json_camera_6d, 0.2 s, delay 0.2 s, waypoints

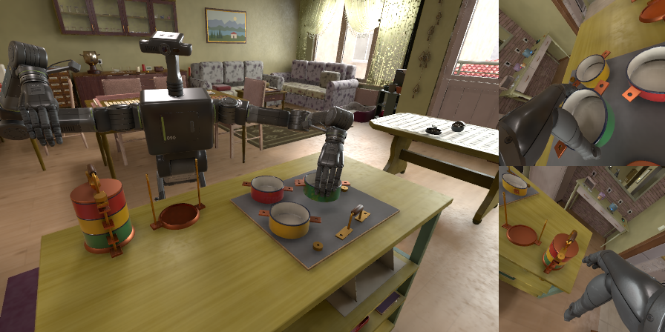R -540 -89 709, -2 90 43, 55 37 -75, 96, tips 15 -12 123, 21 106 124, 4 106 125, -13 107 122, -28 104 102. L 242 58 844, -1 90 43, 39 -39 83, 96, tips 16 17 120, 21 -114 119, 3 -112 122, -13 -108 121, -29 -105 102. Base. Camera 508, 1 -90 -43
{"right": {"position": [-0.540, -0.089, 0.709], "rotation": [0.832, -0.227, 0.507, 0.555, 0.366, -0.747], "gripper": 0.096, "thumb": [0.015, -0.012, 0.123], "index": [0.021, 0.106, 0.124], "middle": [0.004, 0.106, 0.125], "ring": [-0.013, 0.107, 0.122], "little": [-0.028, 0.104, 0.102]}, "left": {"position": [0.242, 0.058, 0.844], "rotation": [-0.921, -0.179, 0.347, 0.390, -0.392, 0.834], "gripper": 0.096, "thumb": [0.016, 0.017, 0.120], "index": [0.021, -0.114, 0.119], "middle": [0.003, -0.112, 0.122], "ring": [-0.013, -0.108, 0.121], "little": [-0.029, -0.105, 0.102]}, "base": [0.000, 0.000, 0.000]}

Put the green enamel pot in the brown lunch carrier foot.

{"right": {"position": [-0.541, -0.089, 0.709], "rotation": [0.830, -0.240, 0.503, 0.557, 0.366, -0.745], "gripper": 0.096, "thumb": [0.015, -0.012, 0.123], "index": [0.021, 0.106, 0.124], "middle": [0.004, 0.106, 0.125], "ring": [-0.013, 0.107, 0.122], "little": [-0.028, 0.104, 0.102]}, "left": {"position": [0.158, 0.013, 0.810], "rotation": [-0.963, -0.131, 0.235, 0.269, -0.413, 0.870], "gripper": 0.096, "thumb": [0.013, -0.004, 0.124], "index": [0.020, -0.099, 0.124], "middle": [0.004, -0.102, 0.124], "ring": [-0.012, -0.102, 0.123], "little": [-0.029, -0.105, 0.102]}, "base": [0.000, 0.000, 0.000]}
